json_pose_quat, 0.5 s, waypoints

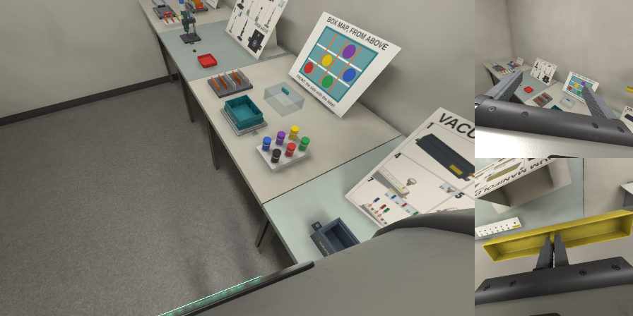R 216 -703 357, 0 0 -100, 98 20 0, 5. L 428 89 611, 75 -66 -7, -66 -74 -12, 110. Base. Head -18 54. Camera 111 -22 537, 56 -18 -81, -31 -95 0
{"right": {"position": [0.216, -0.703, 0.357], "rotation": [0.001, 0.633, 0.774, 0.000], "gripper": 0.005}, "left": {"position": [0.428, 0.089, 0.611], "rotation": [0.200, 0.667, -0.301, 0.652], "gripper": 0.110}, "base": [0.000, 0.000, 0.000], "head": [-0.314, 0.943]}

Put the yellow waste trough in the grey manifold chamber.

{"right": {"position": [0.217, -0.703, 0.357], "rotation": [0.000, 0.634, 0.773, -0.001], "gripper": 0.000}, "left": {"position": [0.427, 0.090, 0.612]}, "base": [-0.133, -0.016, 0.245]}
